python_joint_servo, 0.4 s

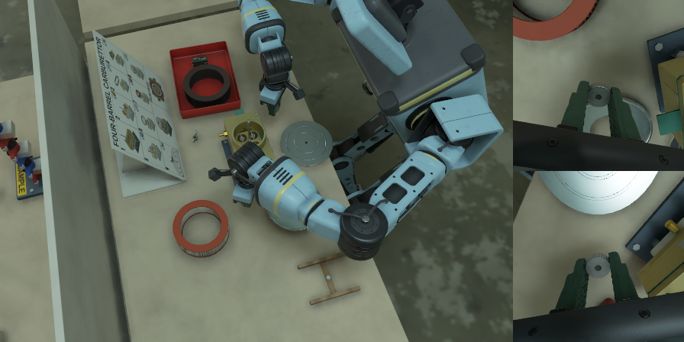R joints 125 34 -97 126 -88 84 -47, 379 -105 89, -1 0 -100, 66 75 -1, 26. L joints 125 35 -99 95 94 -84 27, 541 167 90, 0 0 -100, -54 -84 0, 24. Torso joints 373. Base. Camera 664 686 1236, -13 -46 -88, -96 28 -1
right.servo_j([2.183, 0.587, -1.694, 2.200, -1.533, 1.468, -0.813])
right.gripper.move(0.026)
left.servo_j([2.183, 0.603, -1.721, 1.658, 1.639, -1.466, 0.474])
left.gripper.move(0.024)
torso.move(0.373)
base.move(0.000, 0.000, 0.000)

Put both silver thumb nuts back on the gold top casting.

right.servo_j([2.258, 0.510, -1.615, 1.982, -1.407, 1.549, -1.025])
right.gripper.move(0.013)
left.servo_j([2.251, 0.430, -1.657, 1.581, 1.720, -1.551, 0.521])
left.gripper.move(0.013)
torso.move(0.375)
